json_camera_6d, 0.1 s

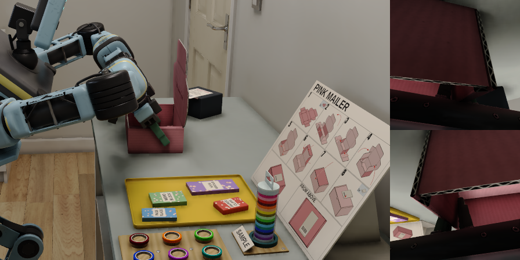R -86 28 1604, 55 78 29, -15 -25 96, 13. L -125 -37 1824, 50 76 42, -13 -41 90, 13. Base. Camera 599, 5 -94 -33
{"right": {"position": [-0.086, 0.028, 1.604], "rotation": [-0.821, 0.571, 0.019, -0.148, -0.246, 0.958], "gripper": 0.013}, "left": {"position": [-0.125, -0.037, 1.824], "rotation": [-0.857, 0.504, 0.108, -0.128, -0.412, 0.902], "gripper": 0.013}, "base": [0.000, 0.000, 0.000]}

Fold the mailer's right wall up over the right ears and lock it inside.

{"right": {"position": [-0.088, 0.046, 1.612], "rotation": [-0.826, 0.563, 0.005, -0.141, -0.215, 0.966], "gripper": 0.009}, "left": {"position": [-0.124, -0.031, 1.828], "rotation": [-0.850, 0.512, 0.125, -0.133, -0.437, 0.890], "gripper": 0.010}, "base": [0.000, 0.000, 0.000]}
